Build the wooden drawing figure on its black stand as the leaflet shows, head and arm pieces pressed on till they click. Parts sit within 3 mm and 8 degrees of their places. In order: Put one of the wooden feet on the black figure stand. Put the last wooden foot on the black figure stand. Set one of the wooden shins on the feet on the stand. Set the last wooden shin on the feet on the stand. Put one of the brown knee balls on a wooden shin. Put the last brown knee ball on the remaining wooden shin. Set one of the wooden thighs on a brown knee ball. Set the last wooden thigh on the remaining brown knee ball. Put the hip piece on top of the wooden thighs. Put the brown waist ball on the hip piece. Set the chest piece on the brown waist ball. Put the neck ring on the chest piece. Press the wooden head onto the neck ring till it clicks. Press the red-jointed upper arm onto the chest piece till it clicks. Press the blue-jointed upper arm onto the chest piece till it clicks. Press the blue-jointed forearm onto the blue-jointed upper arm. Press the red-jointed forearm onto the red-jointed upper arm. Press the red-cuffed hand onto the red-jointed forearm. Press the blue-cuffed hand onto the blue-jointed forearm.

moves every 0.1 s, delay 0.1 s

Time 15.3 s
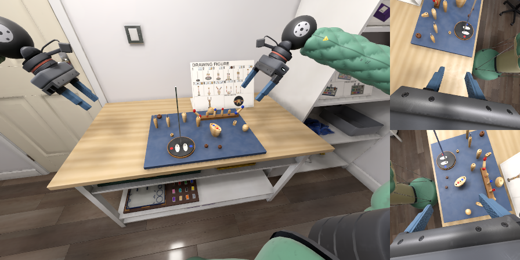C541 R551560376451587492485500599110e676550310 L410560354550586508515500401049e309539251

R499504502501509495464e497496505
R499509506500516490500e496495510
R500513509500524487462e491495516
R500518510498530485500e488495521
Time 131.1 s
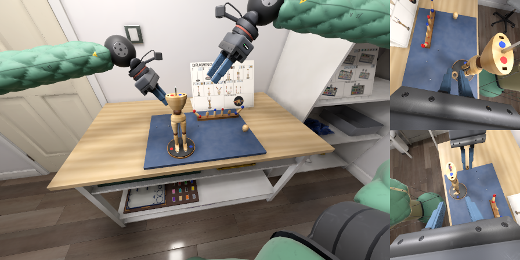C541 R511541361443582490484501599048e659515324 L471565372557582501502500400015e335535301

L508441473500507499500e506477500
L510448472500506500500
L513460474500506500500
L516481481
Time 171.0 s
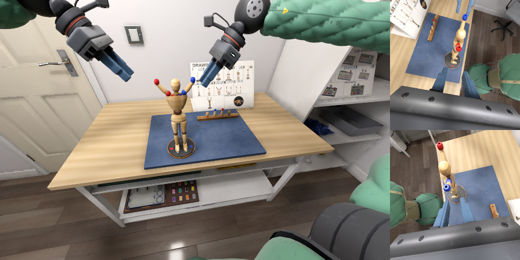C541 R506546365444582491483499598026e654514331 L450536352557582509516500401034e321523275

R522533543500495499500e500519508
R520536545500494500500e498517510
R521536545500494500500e497517511
R521535544500494500500e494514513
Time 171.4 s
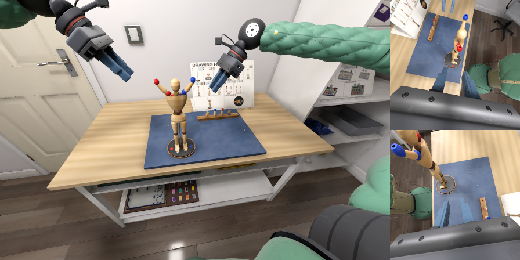C541 R516561384445582485474500597026e657524331 L450536352557582509516500401034e321523274

R521535544500494500500e491512515
R520536544501495500500e489511516
R520536543501495499500e487511518
R518536541500495499500e485511520
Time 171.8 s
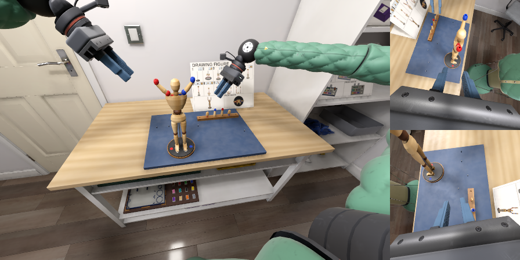C541 R525577404446582480466500594026e655529336 L450536352557582509516500401034e321523274

R513534534500495500500e485510519
R505533521e486509517
R497527508501499500500e489507513
R494519500e490504511
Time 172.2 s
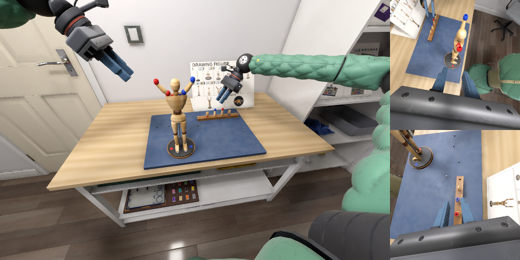C541 R530593417447582476460501592026e651534342 L450536352557582509516500401034e321523274

R494511497
R496504497
hold
hold
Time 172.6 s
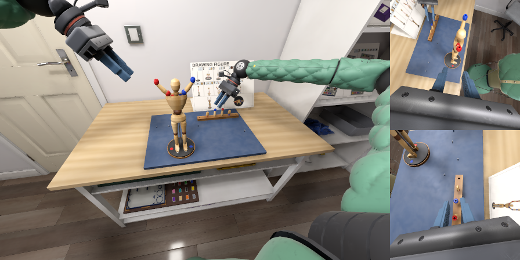C541 R528598416447582477460500592026e649535343 L450536352557582509516500401034e321523274

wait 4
R498504498
R496510498
R495516497500499499500
R495518497
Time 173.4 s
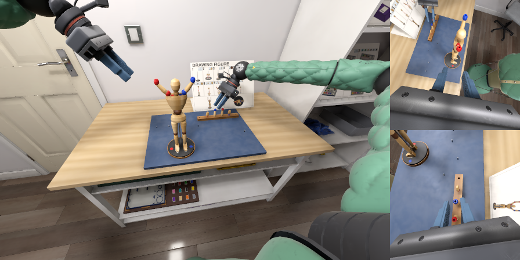C541 R527600416447582477460500592026e649536344 L450536352557582509516500401034e321523274

R495514497
R497508497
R498502498
hold
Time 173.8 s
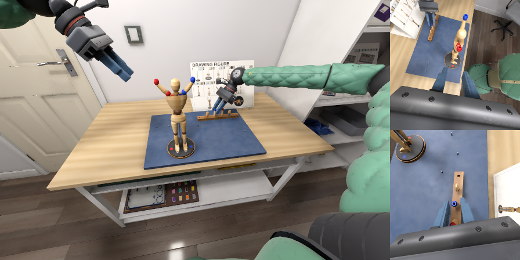C541 R526607415448582476459501591026e648538346 L450536352557582509516500401034e321523274

hold
R500498499501500500474
hold
R499498499500500500500
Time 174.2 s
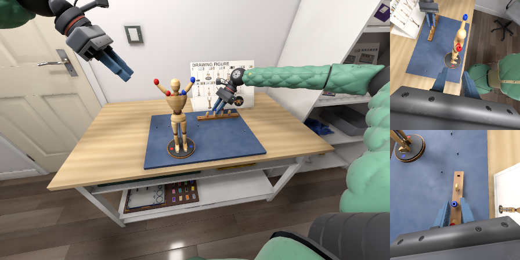C541 R526607415448582477459500591026e648538346 L450536352557582509516500401034e321523274

hold
hold
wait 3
R500492498
R499482498e497495502
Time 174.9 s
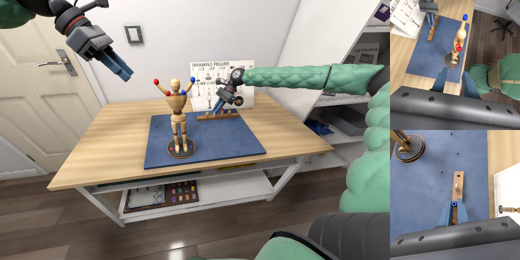C541 R526607415448582477459500591012e648538346 L450536352557582509516500401034e321523274

R498468496e497490501
R496457492e498486499
R492449481e500484496
R488449471e501485495
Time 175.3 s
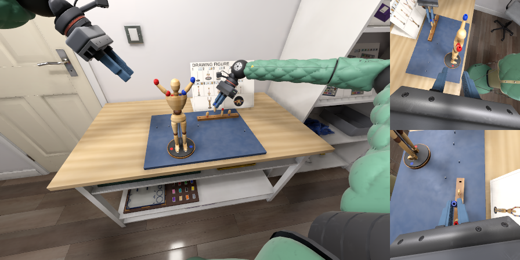C541 R525595414448582477459500591012e649534344 L450536352557582509516500401034e321523274

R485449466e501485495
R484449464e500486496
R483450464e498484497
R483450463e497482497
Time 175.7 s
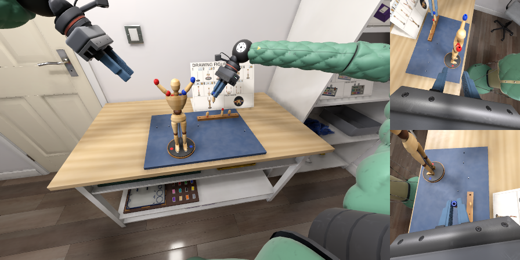C541 R519573401448582477459500591012e651527340 L450536352557582509516500401034e321523274

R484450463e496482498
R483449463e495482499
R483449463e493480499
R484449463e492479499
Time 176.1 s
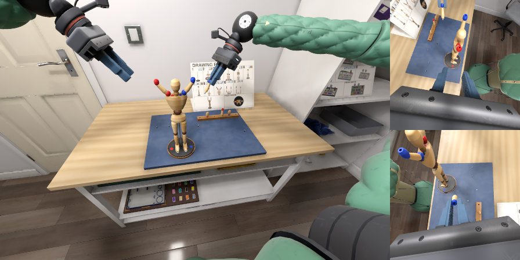C541 R512552385448582477459500591012e651519337 L450536352557582509516500401034e321523274

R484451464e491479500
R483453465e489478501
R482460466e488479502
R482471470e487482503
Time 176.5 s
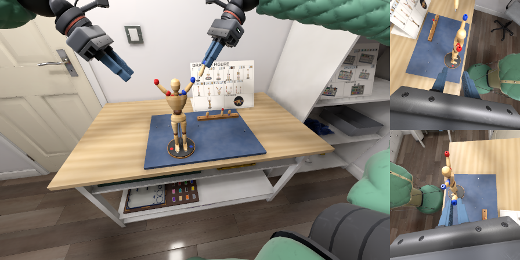C541 R505531370448582477459500591012e648509335 L450536352557582509516500401034e321523274

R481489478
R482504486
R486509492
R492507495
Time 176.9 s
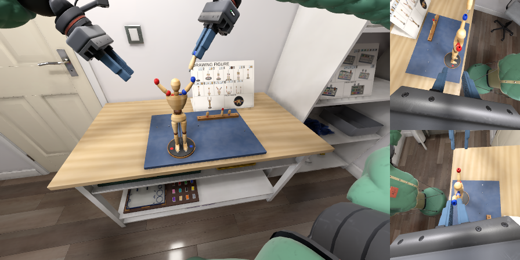C541 R497525360448582477459500591012e644503337 L450536352557582509516500401034e321523275

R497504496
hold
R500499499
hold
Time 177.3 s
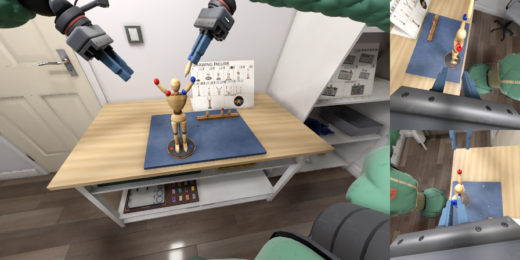C541 R495528359448582477459500591012e643503337 L450536352557582509516500401034e321523274

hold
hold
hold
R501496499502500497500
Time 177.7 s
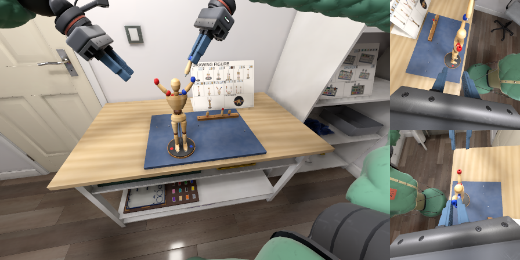C541 R495528359448582477459500591012e643503337 L450536352557582509516500401034e321523274

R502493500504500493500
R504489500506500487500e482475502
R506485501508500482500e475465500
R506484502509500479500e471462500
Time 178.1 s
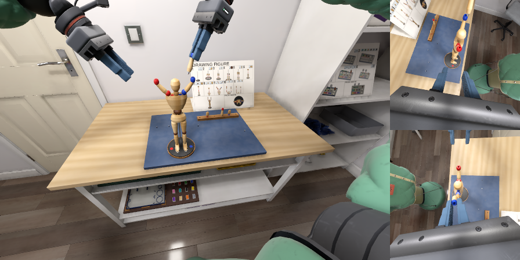C541 R497525360460590482459500591012e640498337 L450536352557582509516500401034e321523274

R504489501509500480500e470467502
R500499500507500486500e476478504
R497509498504500492500
R497512497
